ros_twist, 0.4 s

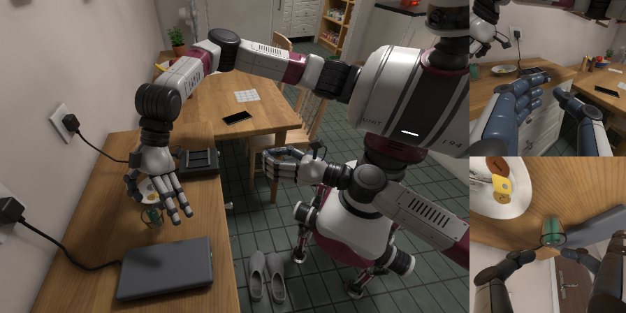R 720 -436 81, 52 9 -85, -15 99 1, 36, tips 0 -27 130, 23 101 131, 0 26 132, -23 102 129. L 430 -277 89, 9 -99 -7, -100 -9 0, 15, tips 0 18 145, 23 -15 146, 0 -15 146, -23 -16 147. Camera 840 -78 502, -58 -46 -67, -58 81 -4

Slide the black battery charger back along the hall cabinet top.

right_twist: {linear: {x: -0.137, y: -0.030, z: 0.125}, angular: {x: 0.17, y: 0.48, z: -0.61}}
right_gripper: {position: 0.089}
right_thumb: {thumb_x: 0.000, thumb_y: -0.045, thumb_z: 0.030}
right_index: {index_x: 0.000, index_y: 0.001, index_z: -0.002}
right_middle: {middle_x: 0.000, middle_y: 0.041, middle_z: 0.026}
right_ring: {ring_x: 0.000, ring_y: 0.000, ring_z: 0.000}
left_twist: {linear: {x: 0.000, y: 0.000, z: 0.000}, angular: {x: 0.00, y: 0.00, z: 0.00}}
left_gripper: {position: 0.015}
left_thumb: {thumb_x: 0.000, thumb_y: 0.000, thumb_z: 0.000}
left_index: {index_x: 0.000, index_y: 0.000, index_z: 0.000}
left_middle: {middle_x: 0.000, middle_y: 0.000, middle_z: 0.000}
left_ring: {ring_x: 0.000, ring_y: 0.000, ring_z: 0.000}
